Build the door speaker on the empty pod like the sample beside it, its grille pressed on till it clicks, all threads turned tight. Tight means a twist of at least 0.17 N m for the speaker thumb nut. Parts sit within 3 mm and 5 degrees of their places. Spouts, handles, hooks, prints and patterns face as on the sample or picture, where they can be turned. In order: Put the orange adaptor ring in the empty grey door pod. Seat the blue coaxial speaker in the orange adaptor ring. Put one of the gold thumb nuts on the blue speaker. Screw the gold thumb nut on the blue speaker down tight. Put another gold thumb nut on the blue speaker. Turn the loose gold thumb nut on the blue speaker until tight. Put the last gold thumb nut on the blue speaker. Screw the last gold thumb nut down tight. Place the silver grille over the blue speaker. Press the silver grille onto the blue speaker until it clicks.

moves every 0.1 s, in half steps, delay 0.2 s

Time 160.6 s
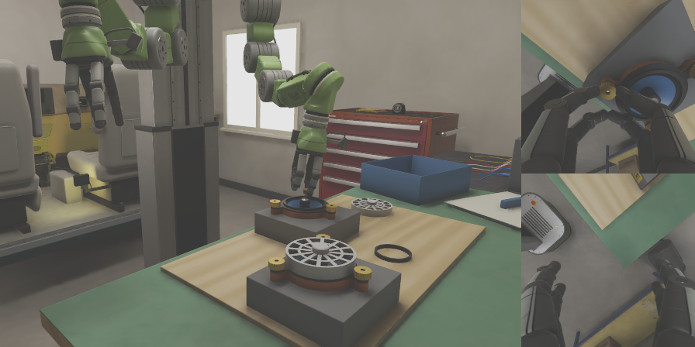C514 R433518417513599491516489402126t518426647i518574647m482574647r482426647e431483494 L527564481484599500502500400020t519517647i518481647m482493643r482507643e513505554

L504496493500402500500t500502499i500497499m500497500r500503500
L507494490500382500500t500504500i500497500m500491502r500509502
L509494491498378499500t500504500i500498500m500490503r500510503e489508524
L511496492498378499500t500502500m500490503r500510503e488508523
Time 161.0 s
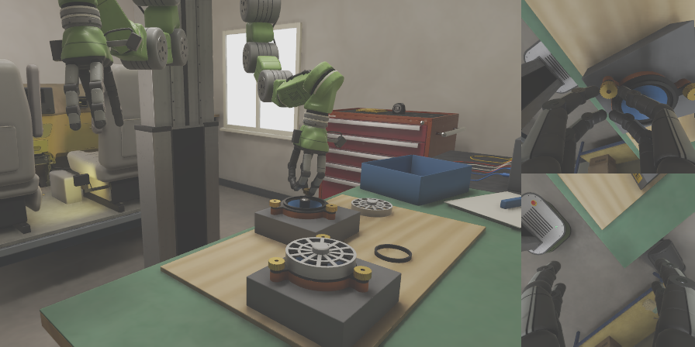C514 R433518417513599491516489402126t518426647i518574647m482574647r482426647e431483494 L527564479484598492549501413025t519520647i518479647m482490643r482510643e512505558

L512498495500378500500m500493502e489504517
L514498499500378500500r500504501e490502510
L515498501500378500500
L513498505498378499500
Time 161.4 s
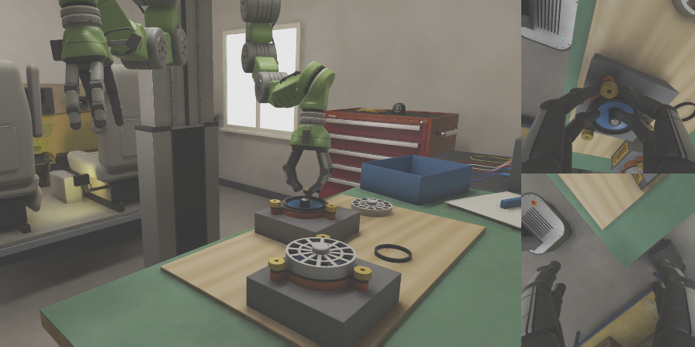C514 R433518417513599491516489402126t518426647i518574647m482574647r482426647e431483494 L530563477496599483598500481029t519523647i518477647m482480646r482520646e509506562

L513498509498378499500m500499500
L511500513500378500500
L511498513500378500500
L507498513500378500500
